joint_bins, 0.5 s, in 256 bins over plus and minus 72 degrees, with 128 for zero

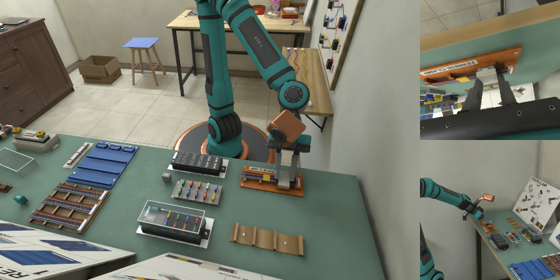R joints -25 -16 136 -55 36 82, 557 113 34, 69 -21 -70, 30 95 0, 29. Camera 984 -106 560, -75 2 -66, 7 100 -4

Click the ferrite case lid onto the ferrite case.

128 128 128 127 128 129 128
